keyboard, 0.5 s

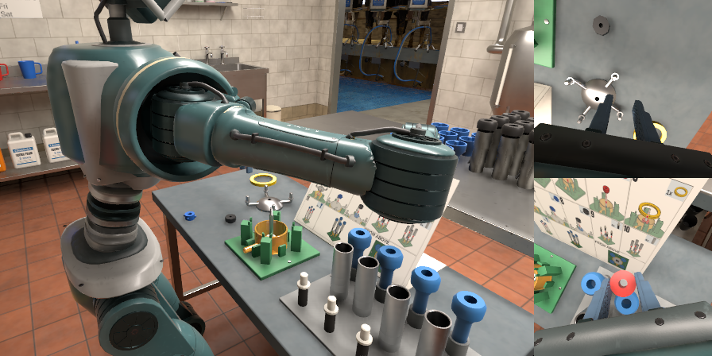R 301 389 711, 13 91 40, 95 -1 -30, 36. L -70 466 1151, 0 100 0, -59 0 81, 32. Base. Camera 601, 0 40 92, 100 -1 0

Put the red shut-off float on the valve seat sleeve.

R> a109 f2 w50 q3 x35
